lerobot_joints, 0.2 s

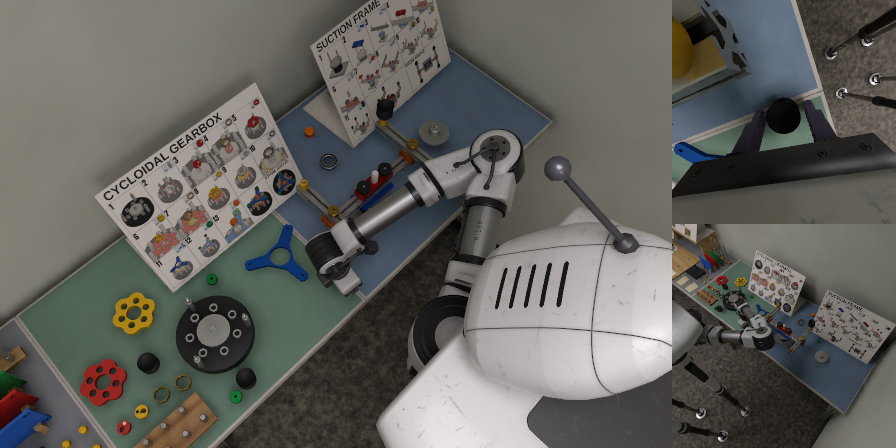R joints 69 103 -108 143 -98 82 -7, 520 -59 33, -4 -24 -97, -99 16 0, 54. Torso joints 681. Base. Camera 215 292 1227, 31 -33 -89, -70 -71 1
{"j1.pos": 68.7, "j2.pos": 103.4, "j3.pos": -107.7, "j4.pos": 143.1, "j5.pos": -97.7, "j6.pos": 82.5, "j7.pos": -6.9, "grip.pos": 49, "t1.pos": 680.9, "forward.pos": 0.0, "left.pos": 0.0, "turn_left.pos": 0.0}

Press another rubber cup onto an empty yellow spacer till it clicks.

{"j1.pos": 68.8, "j2.pos": 103.5, "j3.pos": -107.6, "j4.pos": 143.1, "j5.pos": -97.7, "j6.pos": 82.5, "j7.pos": -7.2, "grip.pos": 49, "t1.pos": 680.9, "forward.pos": 0.0, "left.pos": 0.0, "turn_left.pos": 0.0}
